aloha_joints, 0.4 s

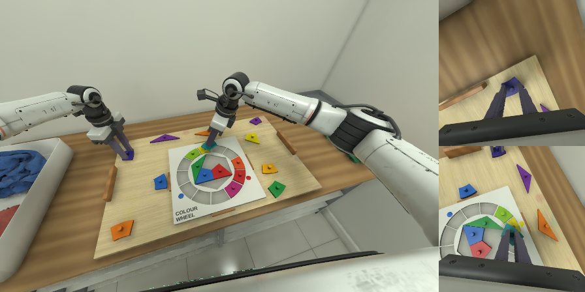R joints 75 22 -75 78 -101 77 -14, 563 -30 90, 13 31 -94, 92 -39 0, 12. L joints 89 35 -106 55 -81 76 -81, 597 326 39, 0 0 -100, 98 -18 0, 32. Torso joints 354. Base. Camera 148 -11 522, 66 -9 -74, -14 -99 0
[1.555, 0.611, -1.859, 0.966, -1.410, 1.318, -1.414, 0.25, 1.308, 0.387, -1.308, 1.369, -1.762, 1.338, -0.245, 0.09, 0.354, 0.000, 0.000, 0.000]

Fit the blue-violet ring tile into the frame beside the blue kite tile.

[1.556, 0.612, -1.859, 0.968, -1.410, 1.318, -1.414, 0.25, 1.313, 0.225, -1.328, 1.308, -1.611, 1.436, -0.804, 0.00, 0.354, 0.000, 0.000, 0.000]
